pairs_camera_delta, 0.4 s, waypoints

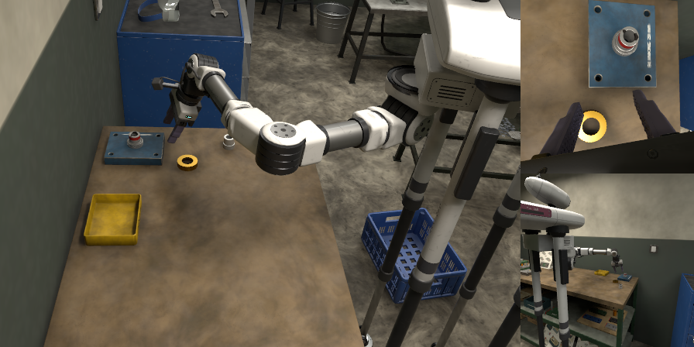R -247 -121 1442, -47 63 62, -26 -77 58, 62. Base. Camera 930, 8 -78 -62

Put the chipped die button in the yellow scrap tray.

position x=-63 y=-18 z=+10 rotation rx=-9.0 ry=+1.2 rz=+26.4 grip=-6
